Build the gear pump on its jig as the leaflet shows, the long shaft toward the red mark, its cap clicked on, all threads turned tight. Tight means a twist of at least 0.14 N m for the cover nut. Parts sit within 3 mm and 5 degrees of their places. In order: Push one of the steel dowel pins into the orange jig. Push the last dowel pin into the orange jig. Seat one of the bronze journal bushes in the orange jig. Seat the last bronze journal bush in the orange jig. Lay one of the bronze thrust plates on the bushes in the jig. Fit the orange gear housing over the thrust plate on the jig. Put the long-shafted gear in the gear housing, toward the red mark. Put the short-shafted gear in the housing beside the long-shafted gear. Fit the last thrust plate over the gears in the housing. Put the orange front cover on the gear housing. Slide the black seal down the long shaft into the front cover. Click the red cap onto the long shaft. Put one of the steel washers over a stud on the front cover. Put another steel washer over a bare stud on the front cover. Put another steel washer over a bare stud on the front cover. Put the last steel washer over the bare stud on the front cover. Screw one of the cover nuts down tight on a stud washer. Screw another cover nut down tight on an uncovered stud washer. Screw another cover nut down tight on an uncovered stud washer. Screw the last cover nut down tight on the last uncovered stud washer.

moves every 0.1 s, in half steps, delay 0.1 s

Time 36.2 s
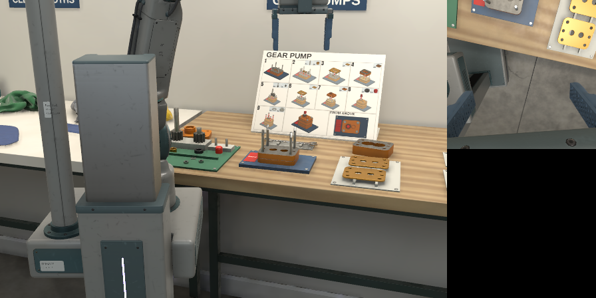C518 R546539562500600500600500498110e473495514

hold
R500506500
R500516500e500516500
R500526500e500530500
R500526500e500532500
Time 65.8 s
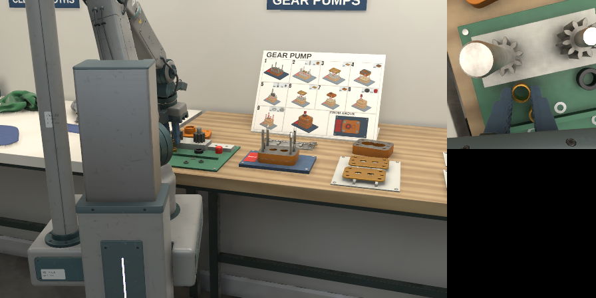C518 R460616628509598518589500455021e432500556

R559426477500526500500e534484445
R578432470500532500500e519490454
R594438464500538500500e496496471
R607446460499544497500e482502492
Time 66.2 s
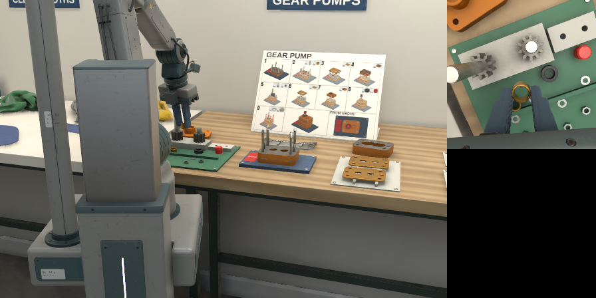C518 R471602625511598517581501442021e439497545

R615454457499548497500e491502505
R621466455500550500500e512500512
R621476453500552500500e536496512
R616486455500548500500e554494508
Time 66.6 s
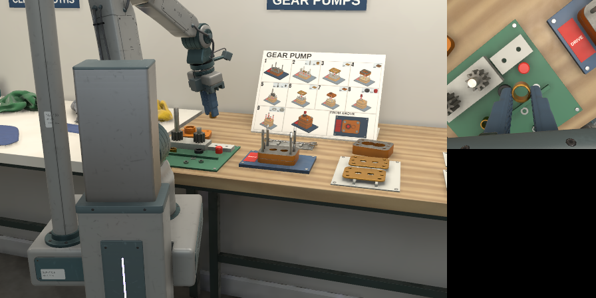C518 R494592617516598512559500419021e438497545

R597494462499540497500e565494497
R579500468498534499500e587494475
R568502472500530500500e619498443
R583508468503534499500e645508431
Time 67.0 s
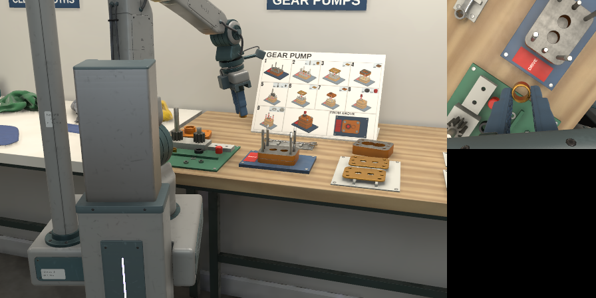C518 R514591609519598506533499405021e452496544

R599524463501542498500e642520447
R601542463498542499500e619528476
R586556467498536499500
R560564475501526498500
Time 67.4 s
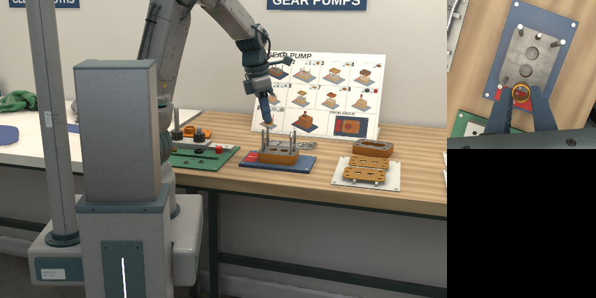C518 R532595603520598501507500400021e479499534

R534566485501516498500
R514556493
R503542499
R500524500500500500500
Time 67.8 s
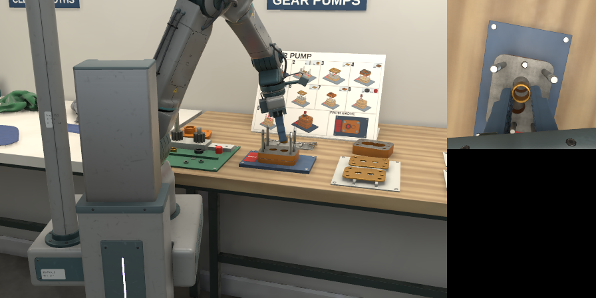C518 R541608599521598498494500400021e492504535

hold
hold
hold
hold
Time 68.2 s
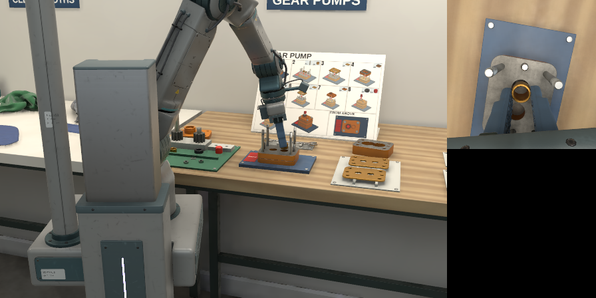C518 R541611599521598498494500400021e494505535

hold
R500502500
R501506503
R501508503
R499508502
R498510499
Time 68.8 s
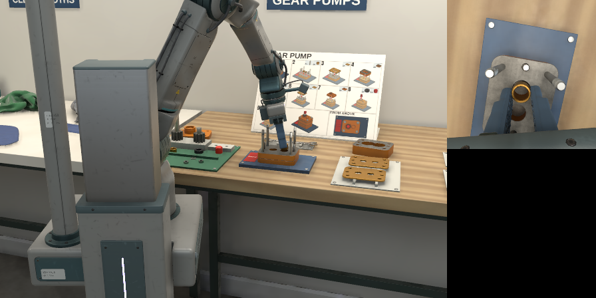C518 R541612600521598498494500400021e495505536

R500510500
R502510501
R500510500
hold
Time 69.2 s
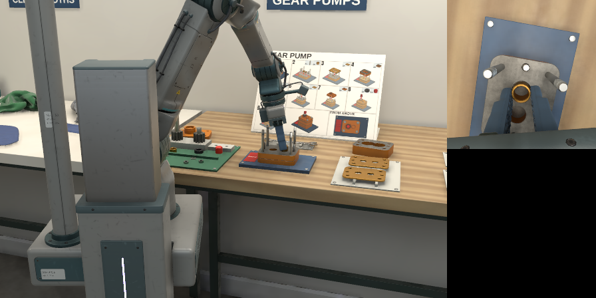C518 R541613600521598498494500400021e496506536

R501510498
hold
hold
R501504498499500502510
R500498500499500502506
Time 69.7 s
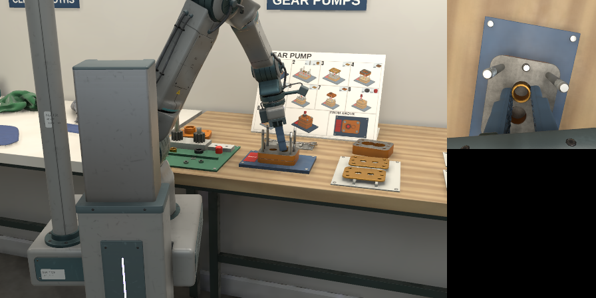C518 R541614600521598499494500400021e496506536

R500490500501500503500
R500482500502500505500
R503486499501500516500
R504494500502500528500
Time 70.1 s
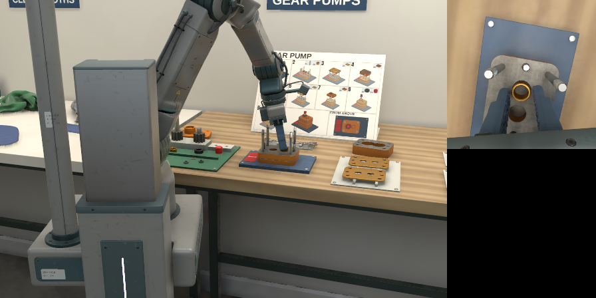C518 R541612600519598499494500400027e496506535

R505498498502500529500
R503498499502500523500
hold
hold
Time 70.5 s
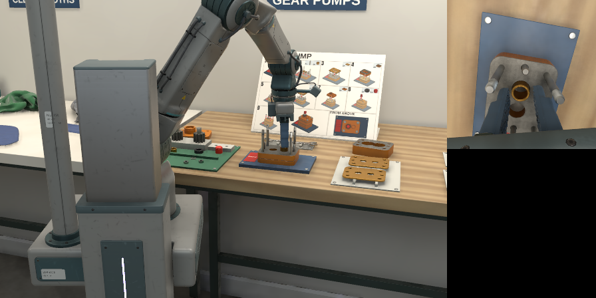C518 R542611599502600500494500400027e504511531

hold
R500500500500500500486
R500500500
hold
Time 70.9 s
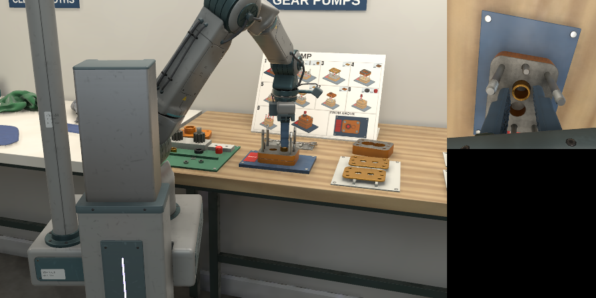C518 R542611599500600500494500400013e505511531

hold
R500502500
R500508500
R500514500
R500516500
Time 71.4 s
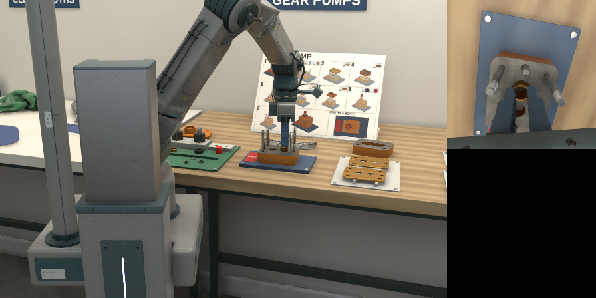C518 R542612599500600500494500400013e505511531

R500520500
R500526500
R500530500
R500532500
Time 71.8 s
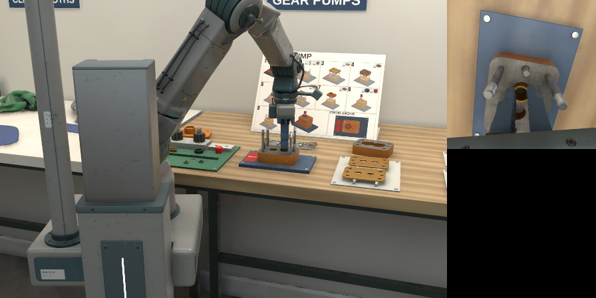C518 R542613599501600500494500400013e506512531

R500532500
R500526500
R500522500
hold
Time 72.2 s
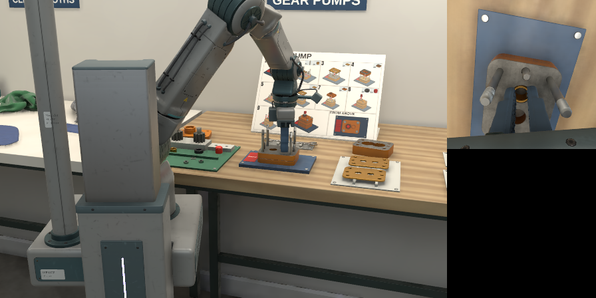C518 R542615599501600500494500400013e507512531

hold
R500506500
R500490500e490492502
R500466500
R500446500500500500500
R500452500
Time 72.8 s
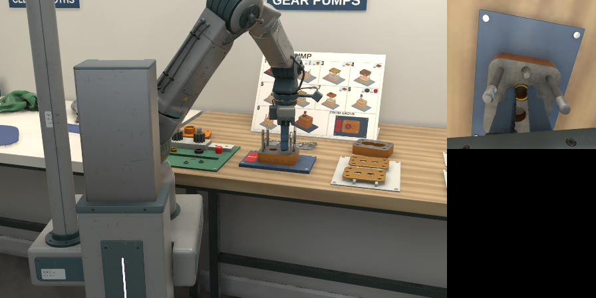C518 R542612600500600500494500400013e505511531

R500466500
R500482500
hold
hold
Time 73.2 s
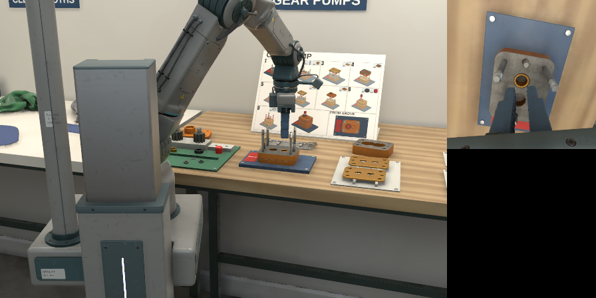C518 R542605600500600500494500400013e502509530

hold
hold
R497484501500498500519
R492466503500496500500
R474454508500490500500
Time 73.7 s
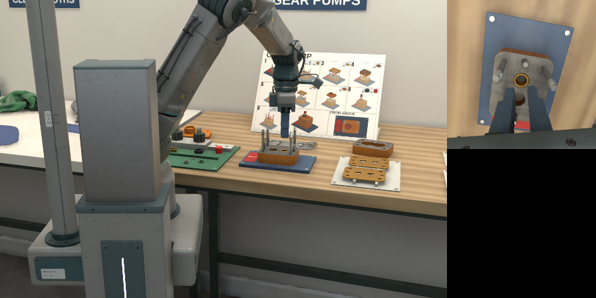C518 R542604600500600500494500400027e501509530

R455452512500480500500
R432460519500468500500
R411472525500460500500
R393490531500452500500
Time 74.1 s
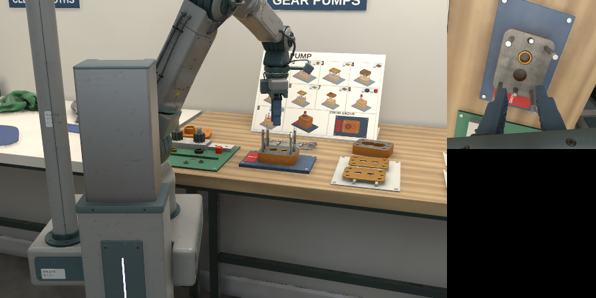C518 R534595602500600500507500400032e494504529

R383502533500446500500
R378514534499444502500
R380520534499444502500
R380528534499444502500
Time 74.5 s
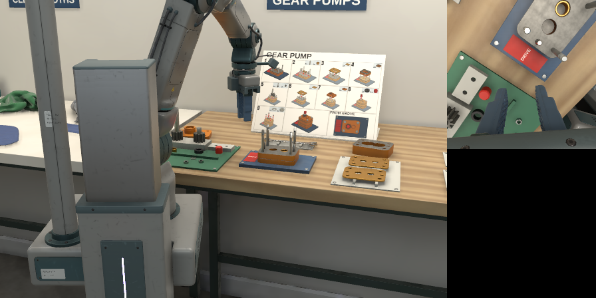C518 R511594608500600500542500409032e485501530

R380532534500444500500
R383538533500446500500
R387542533502448501500
R391546531501450503500
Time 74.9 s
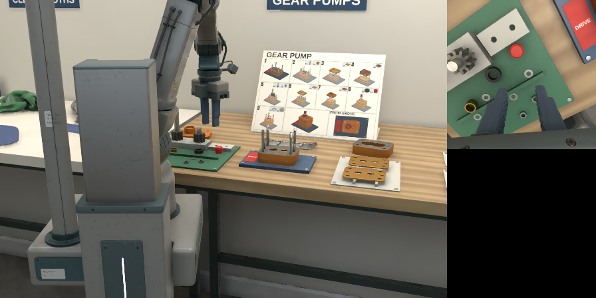C518 R487601614501600500574499432032e485501536

R399546528499454502500
R418544524499462502500
R436542519502470501500
R460536510502482501500
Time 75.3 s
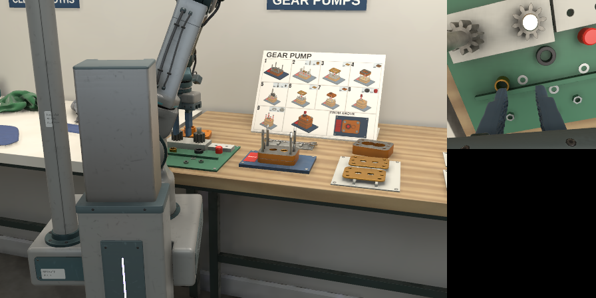C518 R466610619500600499591500459032e487503549

R477526507500490500500
R490514502500496500500
R497506501
hold
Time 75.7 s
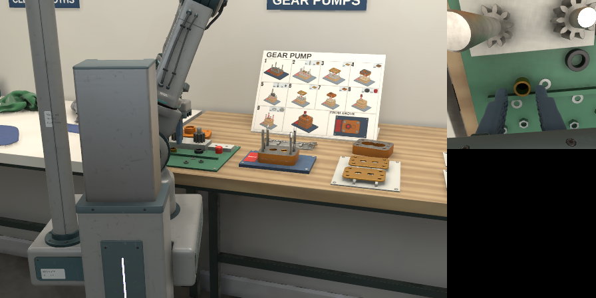C518 R460615621500600500595500468032e489505555

hold
hold
hold
R502512501
R504524502
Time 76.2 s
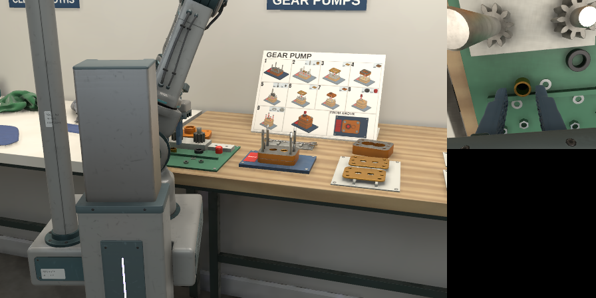C518 R460616620500600500595500468032e489505555

R502528501
R500522500
R500512500
hold
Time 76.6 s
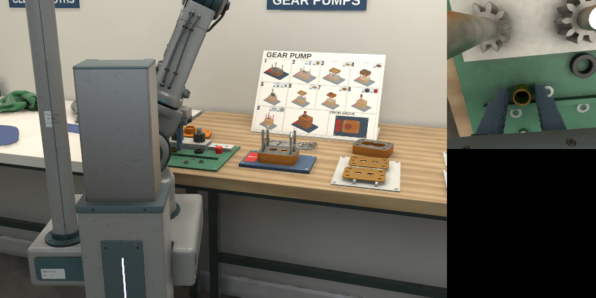C518 R461621621500600500595500468032e490507558

hold
hold
R500500500500500500468
hold
hold
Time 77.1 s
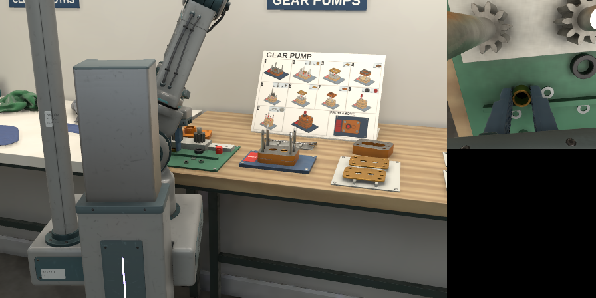C518 R461621621500600500595500468021e491507559

hold
R501490498
R501474498
R508454497500504500500
R518436495500510500500
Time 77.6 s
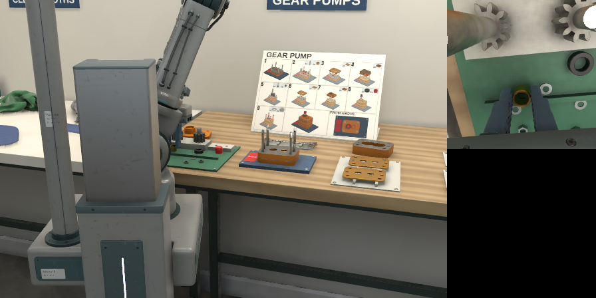C518 R461618620500600500595500468021e490506557

R538422489500518500500
R560414484500530500500e475480422
R581418478500540500500e478486424
R597428472499550502500e486490431
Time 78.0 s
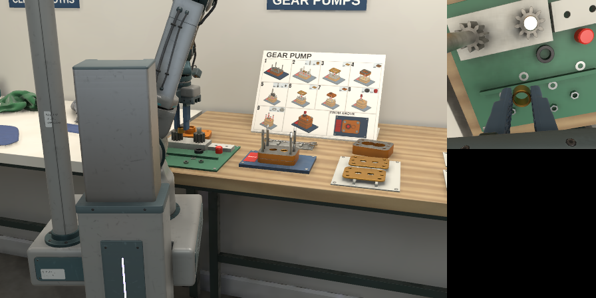C518 R470602618500600500588500453021e485501544

R607440469499554502500e489494444
R616450468498558499500e492498456
R619464467498560499500e491498472
R621474468498562499500e494498484
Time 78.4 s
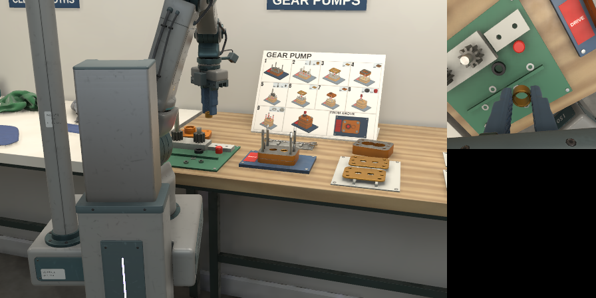C518 R492590613499600500564500423021e483500532

R622486466501562498500e501500494
R624498467501562498500e515506501
R619514467501560498500
R611530470498556499500
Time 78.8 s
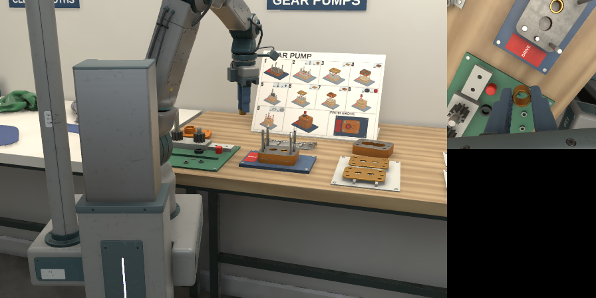C518 R517588607499600500526500403021e484500529

R593548475498546499500
R568564481500534500500
R543572489501520498500
R518572495501510498500
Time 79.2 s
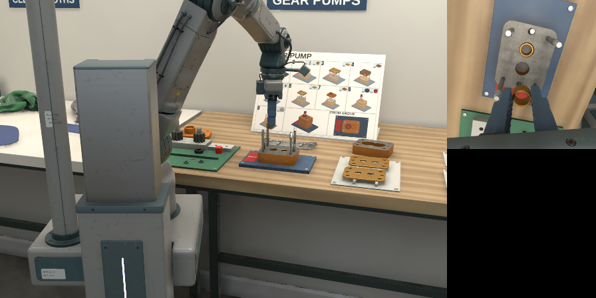C518 R534599602499600500496500400021e495505530

R504562500
R500546500
R500528500
hold
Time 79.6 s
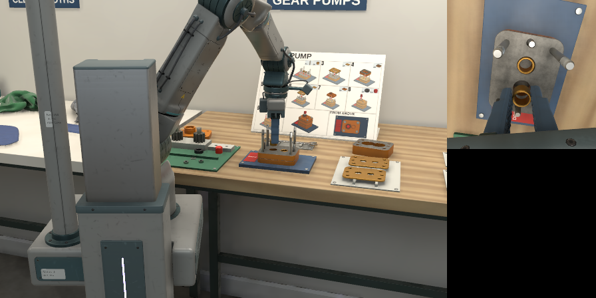C518 R535610602500600500494500400021e502509532

hold
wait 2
R500500500
R500504500
R500508500
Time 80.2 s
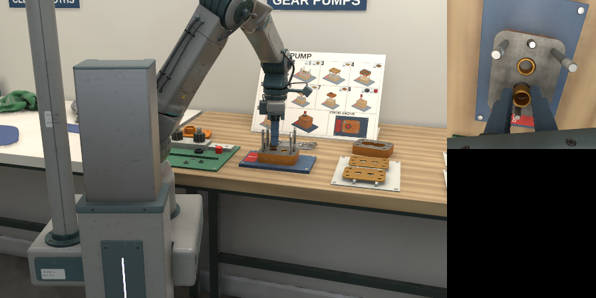C518 R535611602500600500494500400021e502509532

R500510500
R500508500
R498508499
R498508499
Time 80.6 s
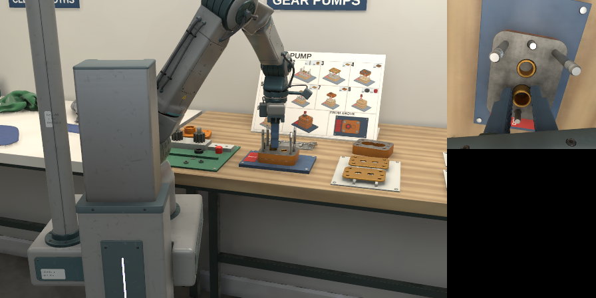C518 R535613602500600500494500400021e503510532

R500510500
R500512500
hold
R500500500
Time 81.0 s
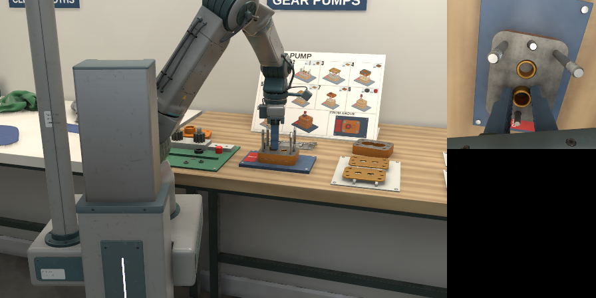C518 R535614602500600500494500400021e504510532

hold
hold
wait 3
R500500500500500500510
R500500500500500500506
